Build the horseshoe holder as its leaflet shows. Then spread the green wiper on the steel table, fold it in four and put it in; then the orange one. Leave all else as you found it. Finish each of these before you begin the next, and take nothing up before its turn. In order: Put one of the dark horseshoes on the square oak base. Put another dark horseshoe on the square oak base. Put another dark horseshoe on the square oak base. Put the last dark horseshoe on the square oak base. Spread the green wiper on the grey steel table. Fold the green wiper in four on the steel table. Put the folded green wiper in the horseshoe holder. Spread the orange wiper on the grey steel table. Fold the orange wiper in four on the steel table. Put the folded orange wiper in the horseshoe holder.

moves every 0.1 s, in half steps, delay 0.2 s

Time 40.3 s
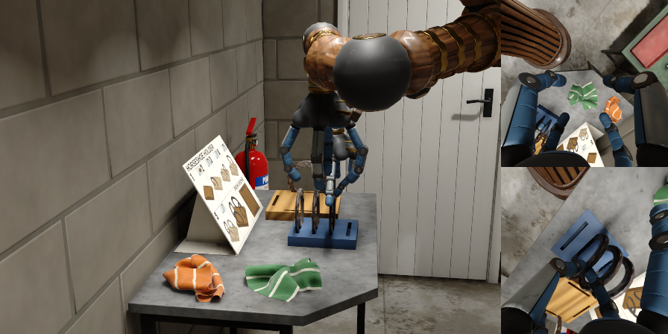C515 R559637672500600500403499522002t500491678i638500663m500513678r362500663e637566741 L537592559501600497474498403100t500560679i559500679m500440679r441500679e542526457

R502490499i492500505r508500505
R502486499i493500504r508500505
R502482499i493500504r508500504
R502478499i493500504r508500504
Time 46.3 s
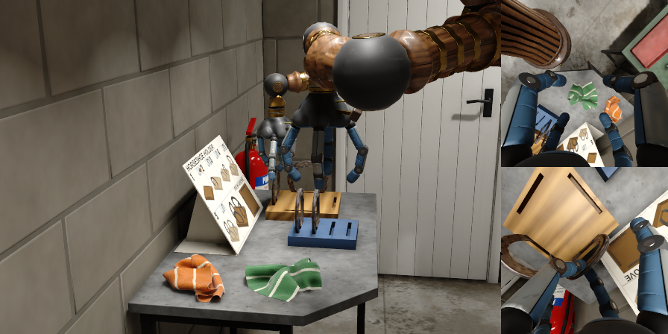C515 R520636744500600501402500520002t500491678i616500677m500512678r384500677e624550745 L537592559501600497474498403100t500560679i559500679m500440679r441500679e543526457

hold
hold
R501496497
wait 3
R504498499t500515491m500477485
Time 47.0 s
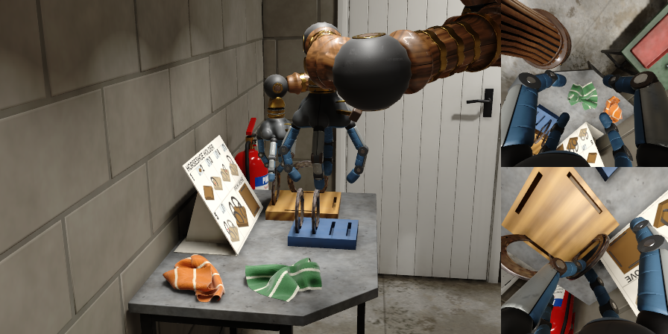C515 R519637744500600501402500520002t500491678i616500677m500512678r384500677e624551745 L537592559501600497474498403100t500560679i559500679m500440679r441500679e542526457

Rt500503499m500496498
Rt500499500m500501500
Rt500499499m500501500
Rt500498499m500501499
Rt500498499m500502499
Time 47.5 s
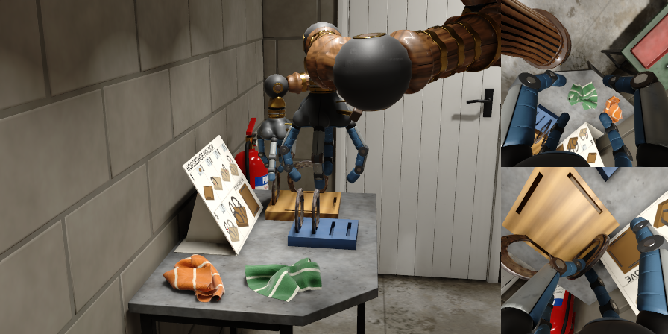C515 R520637744500600501402499520006t500489679i616500677m500514678r384500677e624551745 L537592559501600497474498403100t500560679i559500679m500440679r441500679e543526457

R501498497t500497500m500504500
Rt500497500
Rt500496501i512500494m500502501r487500494
Rt500496501i519500489r483500491
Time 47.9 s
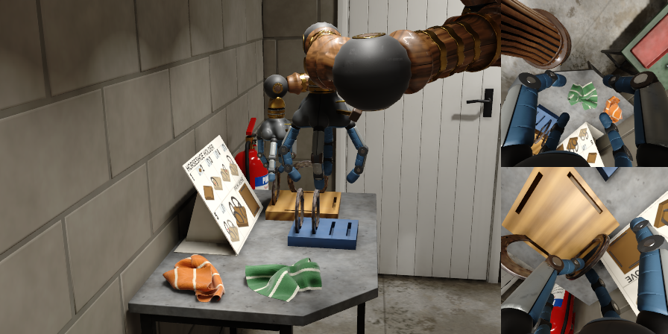C515 R520637744500600501402500520011t500486678i616500677m500517678r384500677e624551745 L537592559501600497474498403100t500560679i559500679m500440679r441500679e542526457

R501490497i523500486r483500490
R501470497i516500489r484500489
R504448492i509500493r488500491
R510430480i504500497r491500493
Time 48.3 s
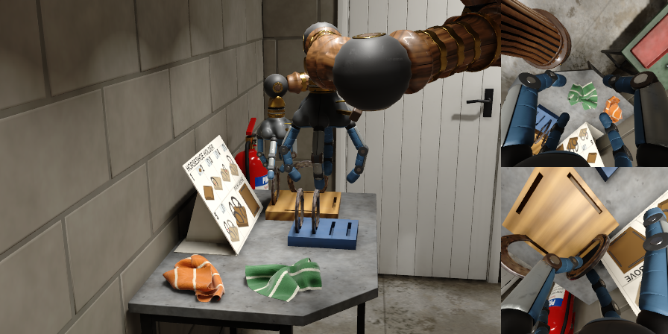C515 R520636744500600501402500520017t500482679i637500665m500519679r368500668e624551745 L537592559501600497474498403100t500560679i559500679m500440679r441500679e542526457

R517432458i503500497r495500496e508470512
R529462431i505500496r496500497
R536490414497502499500i504500496
R535502406r499500499
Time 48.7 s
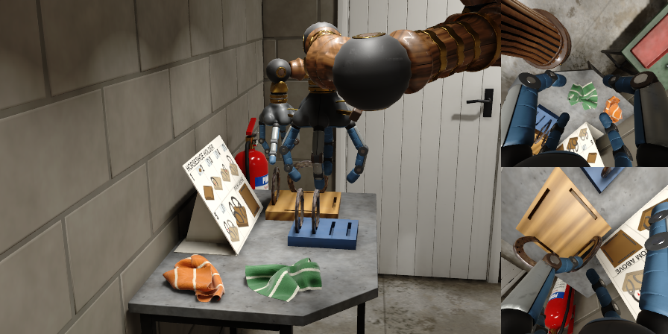C515 R522623737499600501402499520017t500482679i642500661m500518679r356500659e626545747 L537592559501600497474498403100t500560679i559500679m500440679r441500679e542526457

R536502407i502500498e505516496
R538504407e501514496
R538504407499502498500r497500497e497518492
R537504405e494524489
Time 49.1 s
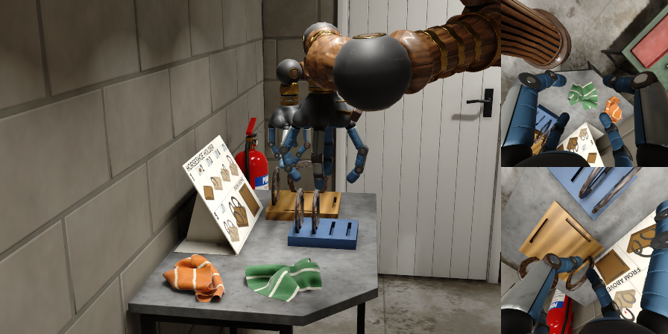C515 R530623717499600501402499521017t500482679i645500658m500518679r356500660e630549747 L537592559501600497474498403100t500560679i559500679m500440679r441500679e543526457

R536502407e490520491
R536504407497500499500e488520489
R536502407
R536502407
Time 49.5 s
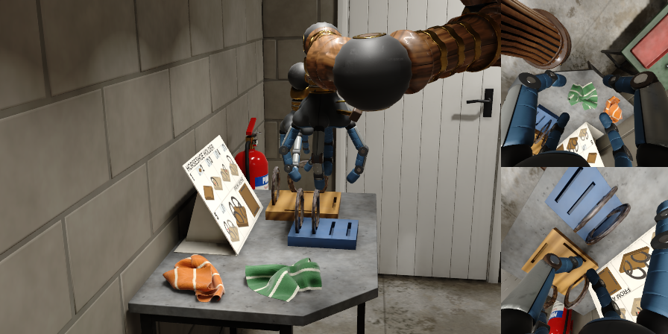C515 R538624697499600501402499522017t500482679i646500657m500518679r357500660e631553746 L537592559501600497474498403100t500560679i559500679m500440679r441500679e542526457

R535502416
R528502433
R519502456499502498500
R510500480e489502498
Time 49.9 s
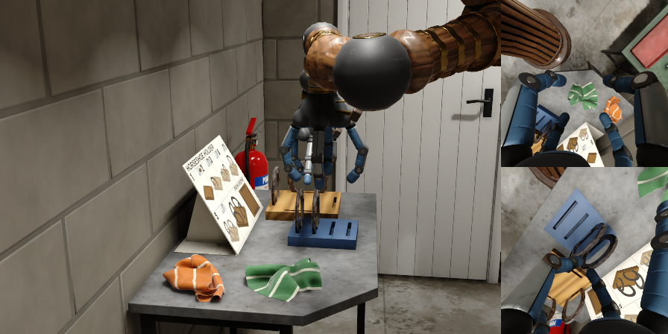C515 R545625678499600500402499522017t500482679i646500657m500518679r357500660e628558743 L537592559501600497474498403100t500560679i559500679m500440679r441500679e542526457

hold
hold
hold
hold
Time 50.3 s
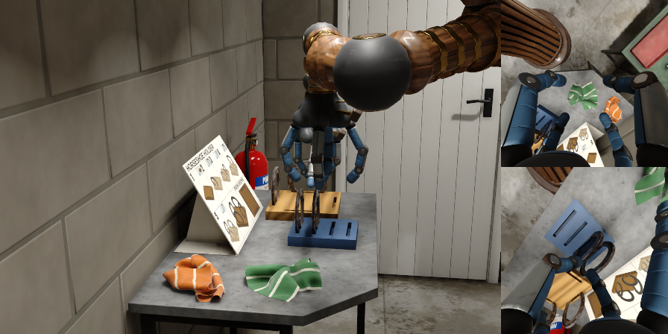C515 R547625674500600500403500523017t500482679i646500657m500518679r357500660e626559742 L537592559501600497474498403100t500560679i559500679m500440679r441500679e542526457

hold
R500500500
hold
hold
hold
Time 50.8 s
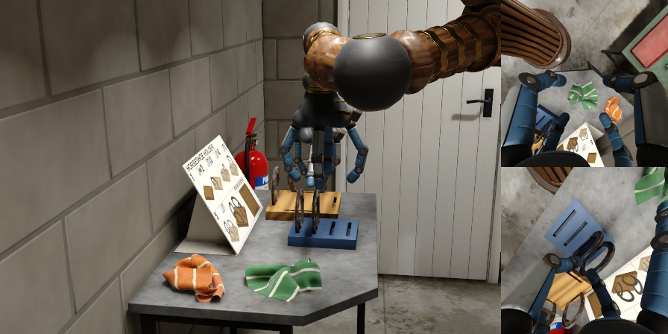C515 R546625674500600500403500523017t500482679i646500657m500518679r357500660e626559742 L537592559501600497474498403100t500560679i559500679m500440679r441500679e542526457

R502508499
R502522499
R500534500
R501538502
R503534501
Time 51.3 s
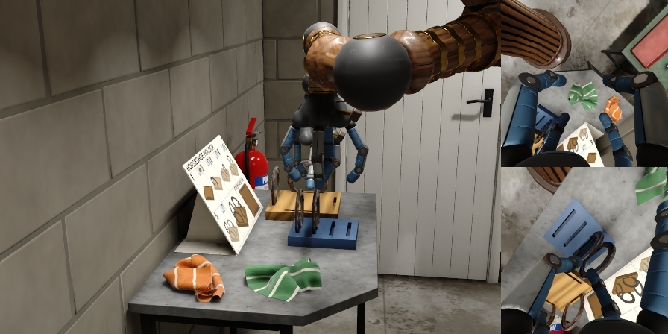C515 R546628674500600500403501523017t500482679i646500657m500518679r357500660e626560741 L537592559501600497474498403100t500560679i559500679m500440679r441500679e542526457

R502526499
R502518499
R502512499
hold
